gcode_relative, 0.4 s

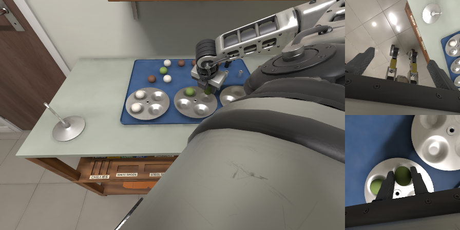R 260 -508 69, 1 -42 -91, -100 -3 0, 33. L 461 108 434, 0 0 -100, 0 -100 0, 110. Base. Head -51 52. Camera 87 -58 480, 39 -48 -79, -78 -63 0

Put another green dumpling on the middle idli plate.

T1 G91 G1 X-0.1 Y0.0 Z-18.5 A0.0 B0.0 C0.0 S31.0
